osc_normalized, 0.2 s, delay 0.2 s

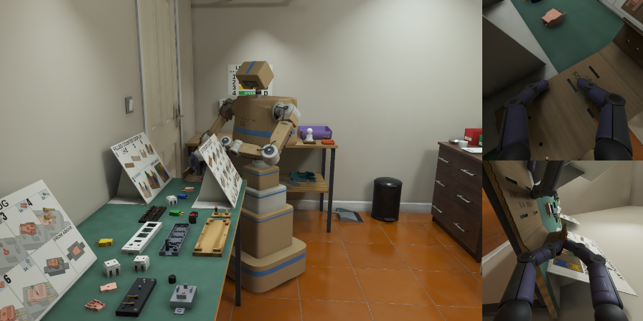R 537 -6 62, 68 74 0, 15 -14 98, 0, tips 0 -6 145, 0 7 146. L 517 143 20, 68 20 -70, 28 -96 0, 46, tips 0 32 146, 0 -31 147. Base. Camera 1580 1735 587, -61 -75 -24, -78 63 0

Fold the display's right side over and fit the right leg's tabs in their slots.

[-0.020, 0.013, -0.013, -0.156, -0.170, -0.008, 1.00, 0.000, 0.000, 0.000, 0.000, 0.000, 0.000, 0.000, 0.000, 0.000, 0.000, 0.000, 0.000, 0.17, 0.000, 0.000, 0.000, 0.000, 0.000, 0.000, 0.000, 0.000, 0.000]
